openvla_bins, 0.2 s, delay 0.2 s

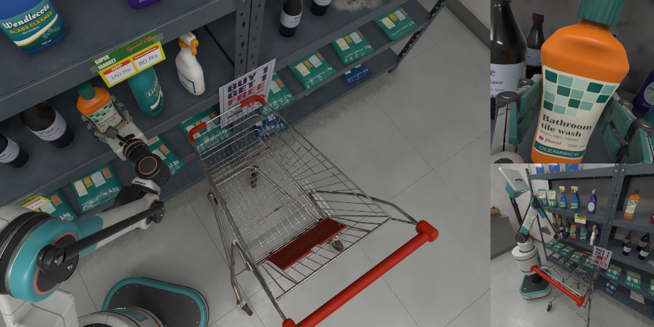R -403 -142 965, -67 -64 38, 74 -62 26, 79. Camera 1844, 4 -33 -94

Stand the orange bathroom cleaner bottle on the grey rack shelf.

123 125 134 128 128 128 146
